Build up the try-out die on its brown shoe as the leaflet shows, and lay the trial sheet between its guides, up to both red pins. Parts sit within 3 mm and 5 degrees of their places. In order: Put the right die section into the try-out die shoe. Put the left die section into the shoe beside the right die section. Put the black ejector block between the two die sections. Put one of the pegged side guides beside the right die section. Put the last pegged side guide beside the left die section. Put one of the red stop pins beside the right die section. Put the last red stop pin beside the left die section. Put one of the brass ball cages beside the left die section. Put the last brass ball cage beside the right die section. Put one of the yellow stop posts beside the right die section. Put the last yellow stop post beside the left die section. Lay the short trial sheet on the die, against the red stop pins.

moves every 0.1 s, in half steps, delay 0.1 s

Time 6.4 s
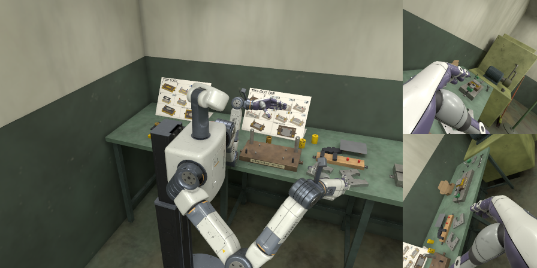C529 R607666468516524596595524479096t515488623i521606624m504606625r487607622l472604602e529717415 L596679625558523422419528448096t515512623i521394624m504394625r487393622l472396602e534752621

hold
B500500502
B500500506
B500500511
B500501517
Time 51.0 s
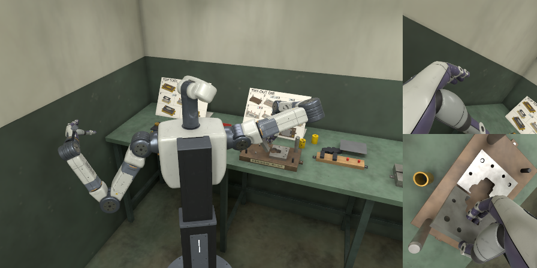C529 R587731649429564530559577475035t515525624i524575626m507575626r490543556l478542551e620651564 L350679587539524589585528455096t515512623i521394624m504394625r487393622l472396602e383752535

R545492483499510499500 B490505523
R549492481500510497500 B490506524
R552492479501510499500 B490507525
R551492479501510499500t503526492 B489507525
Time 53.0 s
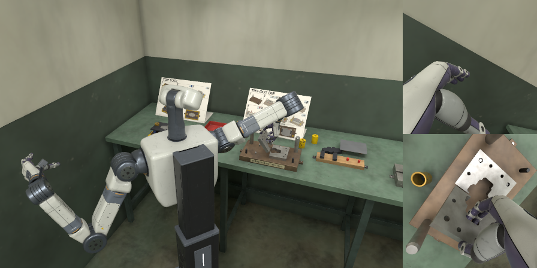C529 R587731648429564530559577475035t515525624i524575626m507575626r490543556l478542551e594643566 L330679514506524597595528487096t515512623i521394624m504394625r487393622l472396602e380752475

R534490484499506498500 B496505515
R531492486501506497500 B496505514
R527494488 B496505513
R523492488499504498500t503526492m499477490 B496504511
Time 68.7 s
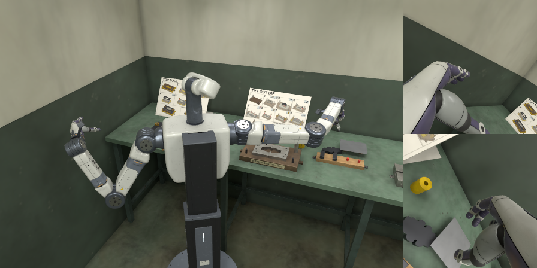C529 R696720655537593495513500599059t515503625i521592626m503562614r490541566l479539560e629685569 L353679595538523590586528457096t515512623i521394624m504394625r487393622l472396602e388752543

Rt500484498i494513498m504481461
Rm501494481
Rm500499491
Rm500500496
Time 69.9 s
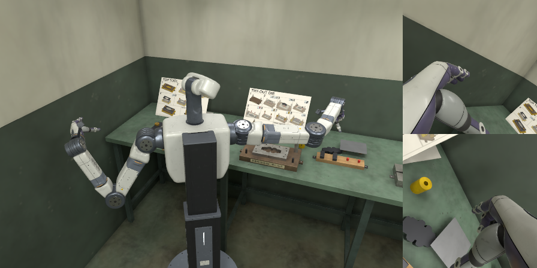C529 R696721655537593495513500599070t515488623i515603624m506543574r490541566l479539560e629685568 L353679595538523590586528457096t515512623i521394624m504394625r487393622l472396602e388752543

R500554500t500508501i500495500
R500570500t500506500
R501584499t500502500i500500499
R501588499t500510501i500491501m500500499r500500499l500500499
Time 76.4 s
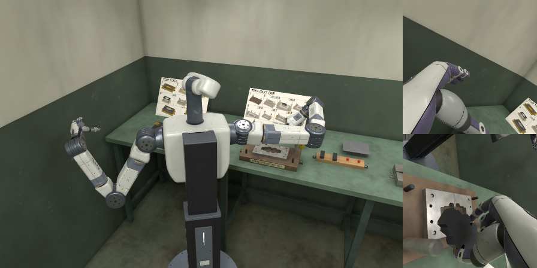C529 R624726647483593534410500456036t515512625i515582625m506545563r490543555l478542550e629686568 L353679596538524590586528457096t515512623i521394624m504394625r487393622l472396602e388752543

hold
hold
R499494499
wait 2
R497494500
R494494506500498500500 B500500497
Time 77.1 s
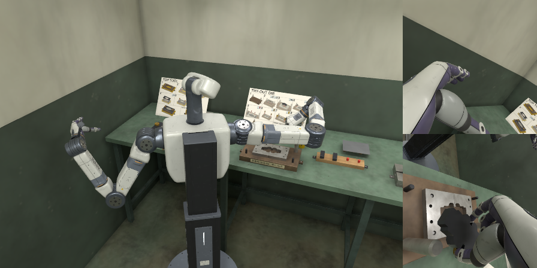C529 R624726647484593534410500456036t515512625i515582625m506545563r490543555l478542550e629686569 L353679596538524590586528457096t515512623i521394624m504394625r487393622l472396602e388752543

R489494511500496500500 B500500493
R484494518500496500500 B500500490
R482494524500496500500 B500500487
R477494528500494500500 B500500484
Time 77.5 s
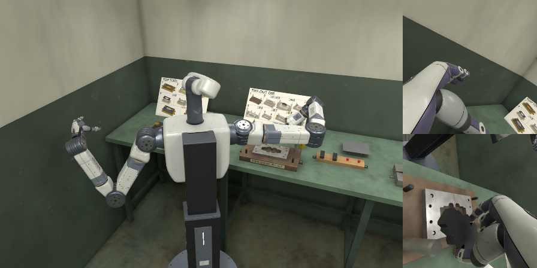C529 R624726647483593534410500456036t515512625i515582625m506545563r490543555l478542550e629685569 L354679598539524589585528455096t515512623i521394624m504394625r487393622l472396602e388752545

R474494530500492500500 B500500482
R470494535500492500500 B500500480
R469494539500492500500 B499500478
R468494541501490501500 B499500477
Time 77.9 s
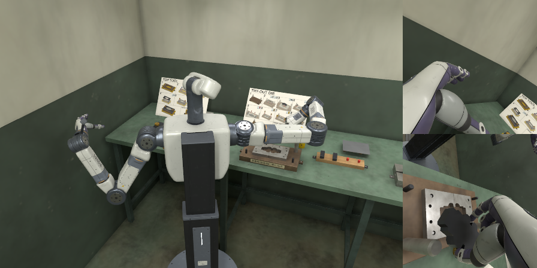C529 R624726647483593534410500456036t515512625i515582625m506545563r490543555l478542550e631683568 L357679605544524587582528451096t515512623i521394624m504394625r487393622l472396602e388752550

R469494539502490501500 B500501478
R468496538501492498500 B500500478
R466494539501492498500 B500500478
R472494536500492500500 B500500479
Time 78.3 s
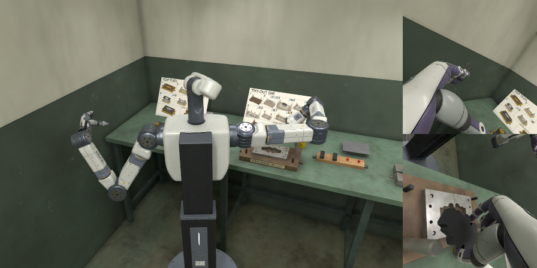C529 R624726647483593534410500456036t515512625i515582625m506545563r490543555l478542550e632680568 L361679614550524584579528445096t515512623i521394624m504394625r487393622l472396602e388752557

R476494532500494500500 B500500482
R478494526500494500500 B500500484
R479494522500494500500 B500500487
R483494517 B500500490
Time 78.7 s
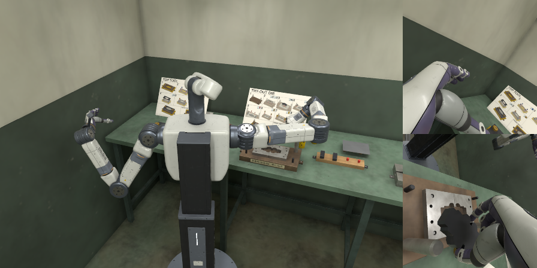C529 R624726646484593534410500456036t515512625i515582625m506545563r490543555l478542550e632678567 L365679621554524581576528441096t515512623i521394624m504394625r487393622l472396602e389752562

R489494512502498501500 B500500493
R495494504
hold
hold
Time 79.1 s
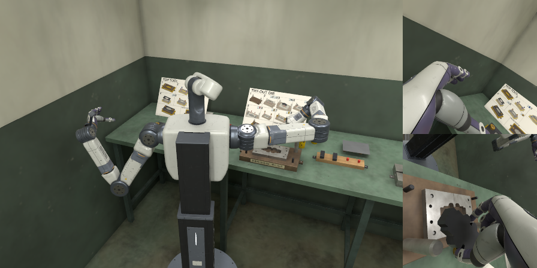C529 R624726647483592534410500456036t515512625i515582625m506545563r490543555l478542550e633678567 L367679624556524579574528439096t515512623i521394624m504394625r487393622l472396602e390752565

hold
R498494499
R492488497500494500500
R485484497500486500500
R473490497500478500500
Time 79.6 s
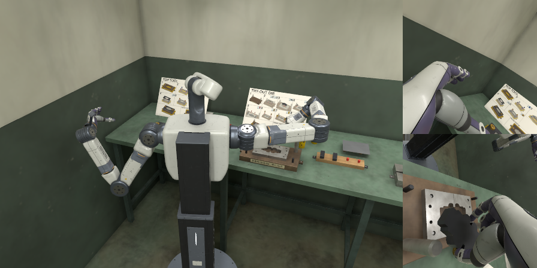C529 R623725646482592534411499454036t515512625i515582625m506545563r490543555l478542550e632678568 L367679623556524579574528439096t515512623i521394624m504394625r487393622l472396602e390752565

R464504496500470500500
R460516495500466500500
R460522495500464500500
R460524495500464500500
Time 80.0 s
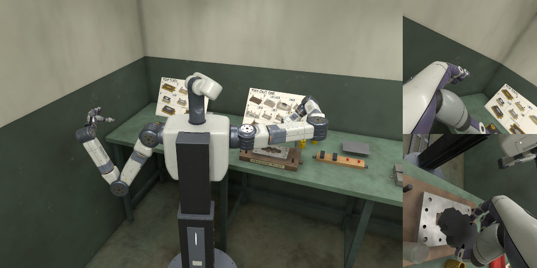C529 R617727646476592530422500438036t515512625i515582625m506545563r490543555l478542550e632677571 L367679623556524579574528439096t515512623i521394624m504394625r487393622l472396602e390752565

R459528497500464500500
R457530496498464499500
R457534496498464499500
R460540495500466500500
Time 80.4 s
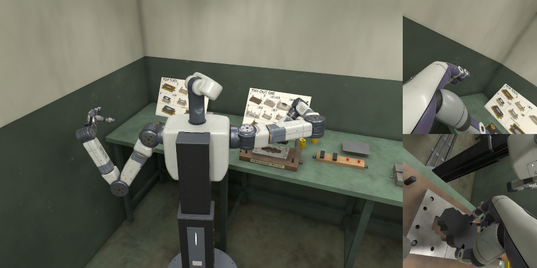C529 R607735645469593521443500418036t515512625i515582625m506545563r490543555l478542550e630678579 L367679624556524579574528439096t515512623i521394624m504394625r487393622l472396602e390752565

R464548496500468500500e490502529
R475544498500478500500e492502526
R486534500501488498500e495504518
R497516498e498504506
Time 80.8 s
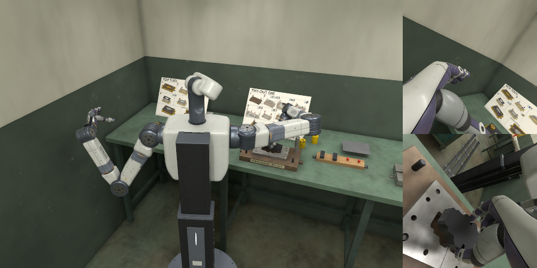C529 R600745644465593514461500408036t515512625i515582625m506545563r490543555l478542550e629679585 L367679624556524579574528439096t515512623i521394624m504394625r487393622l472396602e390752565

R499502497e499498502
Re501498498
hold
hold
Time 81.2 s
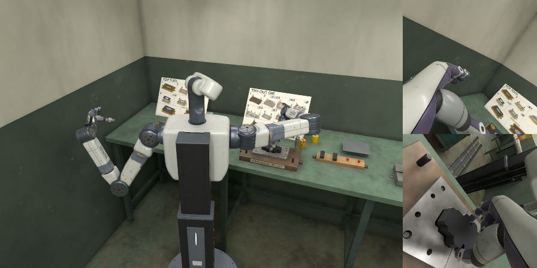C529 R600747644466593514462500408036t515512625i515582625m506545563r490543555l478542550e629680585 L367679623556524579574528439096t515512623i521394624m504394625r487393622l472396602e389752565

R497500501
R497504501
R500506500502500501500
R501504498
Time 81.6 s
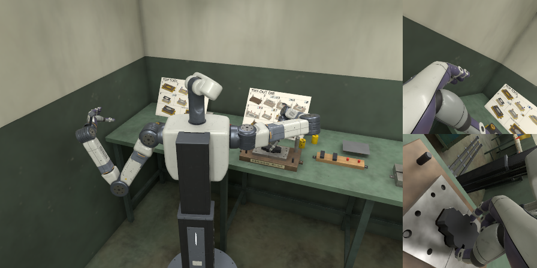C529 R599749644466593514462500408036t515512625i515582625m506545563r490543555l478542550e629680585 L367679623556524579574528439096t515512623i521394624m504394625r487393622l472396602e389752565

R501502498
R498502499
hold
hold
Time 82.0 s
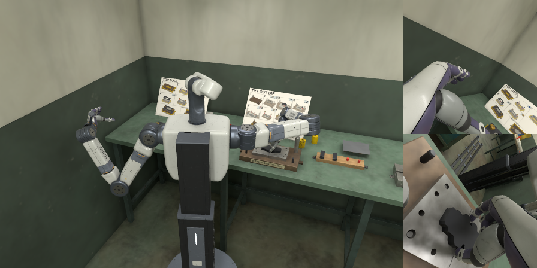C529 R600750644465593515461500408036t515512625i515582625m506545563r490543555l478542550e629680585 L367679623556524579574528439096t515512623i521394624m504394625r487393622l472396602e389752565

hold
R500500500t500517498i501483498
Rt499500500i500499500
Rt500498500i500502500
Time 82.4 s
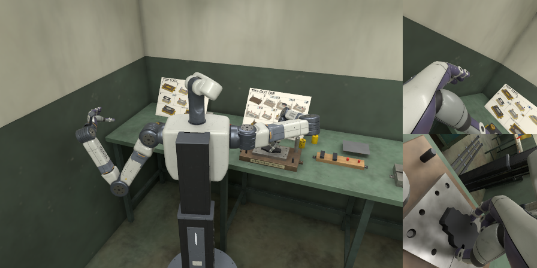C529 R600751644465593515462500408037t516511625i515582625m506545563r490543555l478542550e629680586 L367679623556524579574528439096t515512623i521394624m504394625r487393622l472396602e389752565

Rt500497500i500504500
Rt500493500i500505500m500499503r500499502l500499501
Rt500495500m500500506r500496504l501498505
Rt500498500m500499507r500499505l500498504
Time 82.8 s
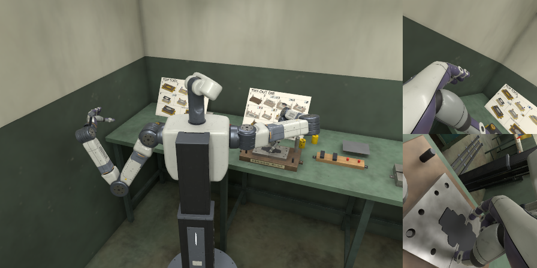C529 R599750644465593515462501408044t515506625i515587625m506544565r490542557l478541551e629680586 L367679623556523579574528439096t515512623i521394624m504394625r487393622l472396602e390752565

Rm500500506r500499503l501499505
R498490499m500500505r500501504l501499504
R498470499t500501500r500500504l501499504
R500444500l500500502
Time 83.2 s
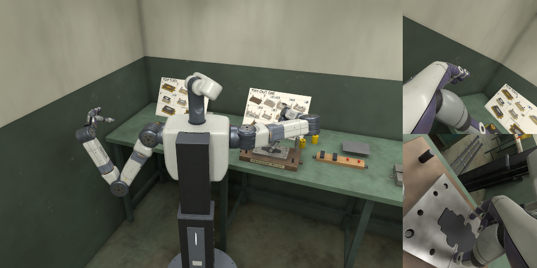C529 R599748644465593515462501408045t515506625i515587625m506544573r490541563l479539558e629680585 L367679623556523579574528439096t515512623i521394624m504394625r487393622l472396602e390752565

R500420500m500500501r500500502l500500501
R500408500l500500501
R500402500r500499501e501474491
R500416500r500499501e499474497
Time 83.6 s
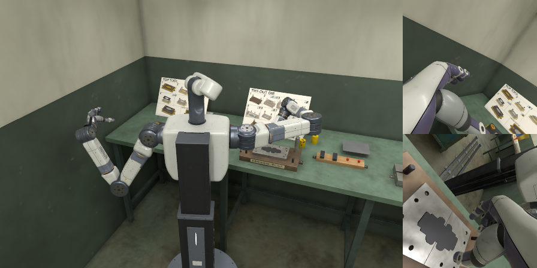C529 R599732644465592515461501408044t515506625i515587625m506544574r490541565l479539559e629677583 L367679623556523579574528439096t515512623i521394624m504394625r487393622l472396602e390752565

R500438500
R500464500
hold
R500498500
